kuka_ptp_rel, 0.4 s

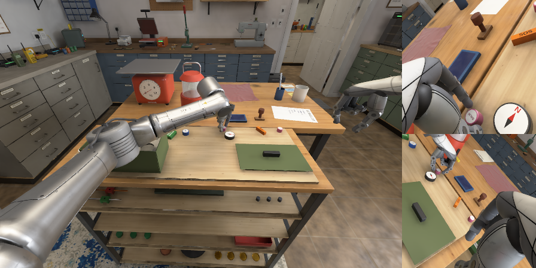R joints 83 102 -66 121 104 -57 13, 564 -393 1043, 0 1 -100, 88 48 0, 19, tips 15 26 134, 17 76 136, 7 47 80, -11 43 71. L joints 77 20 -60 71 54 -66 36, 789 -73 873, 0 0 -100, -87 50 0, 16, tips 15 -28 134, 16 -73 135, 7 -47 80, -11 -43 71. Torso joints 582. Base. Head 3 36. Camera 143 2 1302, 81 4 -59, 5 -100 0

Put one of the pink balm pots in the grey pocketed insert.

R: GRIP(19.2)
L: GRIP(10.6)
L: SET_thumb({thumb_x -0.1, thumb_y -3.2, thumb_z 0.0})
L: SET_index({index_x 0.2, index_y 5.8, index_z 0.1})
